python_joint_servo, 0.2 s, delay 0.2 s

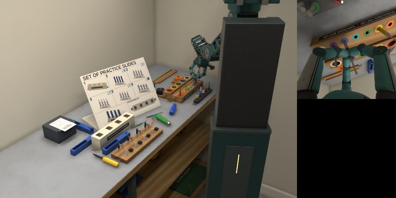R joints -17 42 50 -23 -91 -88, 586 153 84, -4 30 -95, -24 92 30, 2, tips 0 -3 139, 12 7 138, -11 6 138. Torso joints 804. Base. Camera -1316 272 922, 88 8 -46, 8 -100 -2
arm.servo_j([-0.292, 0.736, 0.881, -0.396, -1.593, -1.531])
arm.gripper.move(0.002)
arm.move_thumb(0.000, -0.003, 0.139)
arm.move_index(0.012, 0.007, 0.138)
arm.move_middle(-0.011, 0.006, 0.138)
torso.move(0.804)
base.move(0.000, 0.000, 0.000)

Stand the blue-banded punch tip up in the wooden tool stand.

arm.servo_j([-0.293, 0.742, 0.829, -0.397, -1.551, -1.512])
arm.gripper.move(0.000)
arm.move_thumb(0.000, 0.002, 0.136)
arm.move_index(-0.002, 0.003, 0.127)
arm.move_middle(0.004, 0.002, 0.127)
